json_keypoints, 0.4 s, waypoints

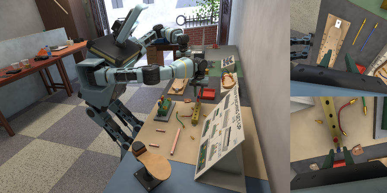R 631 8 875, 0 1 -100, -100 1 0, 28. L 475 348 953, 0 1 -100, 99 13 0, 43. Base. Camera 732 -1025 1443, -37 80 -47, 93 36 -12
{"right": {"points": [631.3, 6.8, 995.1, 655.4, 8.0, 875.1, 606.9, 8.4, 875.2]}, "left": {"points": [474.1, 347.7, 1072.6, 505.7, 352.4, 952.8, 443.4, 344.4, 952.5]}, "base": [0.0, 0.0, 0.000]}

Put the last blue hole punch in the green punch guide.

{"right": {"points": [631.0, 6.6, 978.2, 655.2, 7.8, 858.2, 606.7, 8.2, 858.2]}, "left": {"points": [473.7, 347.5, 1072.8, 505.5, 352.2, 953.0, 443.2, 344.3, 952.6]}}
